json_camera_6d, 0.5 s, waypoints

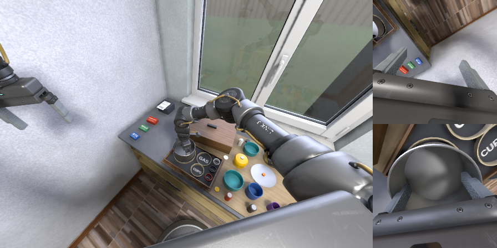R -14 161 804, 0 69 72, 37 67 -65, 104. L -414 -7 363, 0 69 72, -98 16 -15, 110. Base. Camera 778, 0 -69 -72
{"right": {"position": [-0.014, 0.161, 0.804], "rotation": [0.930, -0.268, 0.253, 0.369, 0.669, -0.645], "gripper": 0.104}, "left": {"position": [-0.414, -0.007, 0.363], "rotation": [0.218, 0.703, -0.677, -0.976, 0.157, -0.151], "gripper": 0.110}, "base": [0.000, 0.000, 0.000]}

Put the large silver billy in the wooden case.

{"right": {"position": [-0.013, 0.176, 0.823], "rotation": [0.930, -0.268, 0.253, 0.369, 0.671, -0.644], "gripper": 0.110}, "left": {"position": [-0.414, -0.007, 0.363], "rotation": [0.218, 0.703, -0.677, -0.976, 0.157, -0.151], "gripper": 0.110}, "base": [0.000, 0.000, 0.000]}
